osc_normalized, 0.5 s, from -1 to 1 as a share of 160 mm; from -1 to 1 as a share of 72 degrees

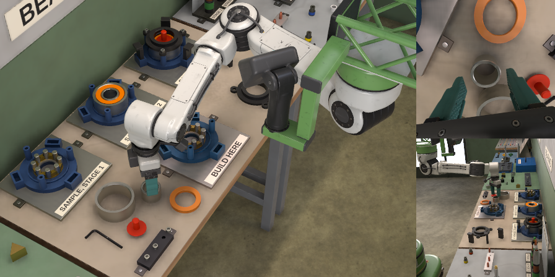R 761 222 56, 0 0 -100, -71 71 0, 64. Base. Camera 91 1066 1364, 35 -59 -73, -86 -51 0

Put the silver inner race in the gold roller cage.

[-0.006, -0.002, -0.079, 0.000, 0.000, 0.000, -0.36, 0.000, 0.000, 0.000]
